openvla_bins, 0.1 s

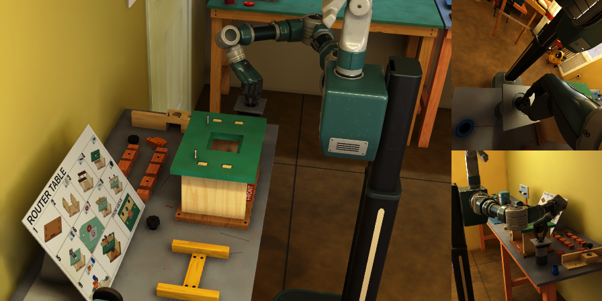R 85 -178 2089, -4 84 54, 74 39 -55, 2, tips 15 35 124, 16 62 125, 6 44 65, -10 40 58, -21 40 53. Base. Camera 1172, 3 -84 -55

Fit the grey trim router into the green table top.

128 128 128 128 128 128 0 128 128 128 128 128 128 128 128 128 128 128 128 128 128 128 128 128 128
